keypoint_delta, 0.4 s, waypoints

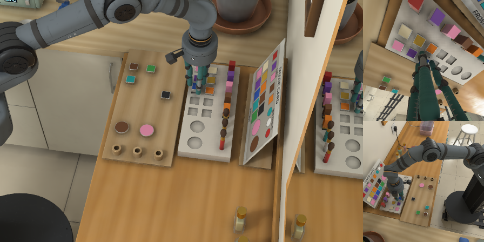R 64 1423 1141, -1 100 0, 92 1 -39, 32. Base. Camera 1477, 1 82 58, 100 -1 0

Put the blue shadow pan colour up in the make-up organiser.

R500506499506499499495499502 B500500500
